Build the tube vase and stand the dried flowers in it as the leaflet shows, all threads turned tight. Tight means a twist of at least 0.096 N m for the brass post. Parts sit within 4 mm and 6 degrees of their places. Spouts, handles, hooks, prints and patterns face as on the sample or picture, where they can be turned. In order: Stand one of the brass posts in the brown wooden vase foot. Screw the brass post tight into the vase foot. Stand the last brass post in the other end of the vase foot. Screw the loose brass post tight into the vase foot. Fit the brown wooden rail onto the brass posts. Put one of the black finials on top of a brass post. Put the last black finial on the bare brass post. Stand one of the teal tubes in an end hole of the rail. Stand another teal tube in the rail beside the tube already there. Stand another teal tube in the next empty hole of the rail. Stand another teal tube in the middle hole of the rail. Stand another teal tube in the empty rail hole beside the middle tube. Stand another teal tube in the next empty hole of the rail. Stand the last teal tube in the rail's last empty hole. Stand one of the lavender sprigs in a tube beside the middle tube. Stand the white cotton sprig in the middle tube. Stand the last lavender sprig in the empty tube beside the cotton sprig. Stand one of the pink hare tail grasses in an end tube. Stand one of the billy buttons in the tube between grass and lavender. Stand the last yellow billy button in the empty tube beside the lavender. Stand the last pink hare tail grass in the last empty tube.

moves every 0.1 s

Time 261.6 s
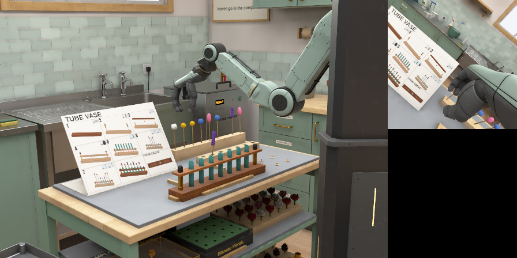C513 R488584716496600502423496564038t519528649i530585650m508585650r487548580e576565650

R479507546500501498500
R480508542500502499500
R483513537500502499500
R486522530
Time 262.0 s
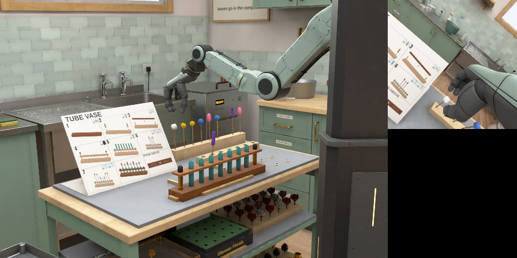C513 R481587733499600500424499565038t519528649i530585650m508585650r487548580e567553662

R490528520
R495528509
R498521502
R500510499500500500500
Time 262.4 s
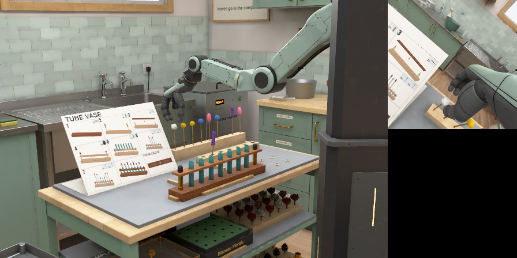C513 R478599741500600500424500565038t519528649i530585650m508585650r487548580e565550666

R500502499500500500500
hold
hold
R498502501t500506499i500498500m500497500
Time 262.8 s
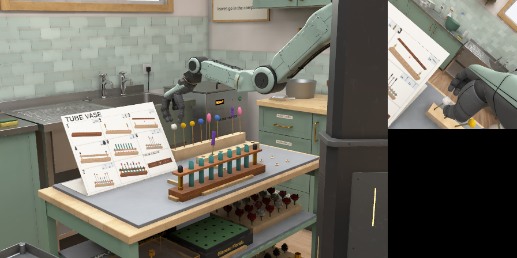C513 R478599741500600500424500565038t519528649i530585650m508585650r487548580e565550666

R498505503t500507499i500496500m500495500
R499509503t500506500
R500512501t500503500i500496500m500495500
R500513500t500503500i500496500m500495500
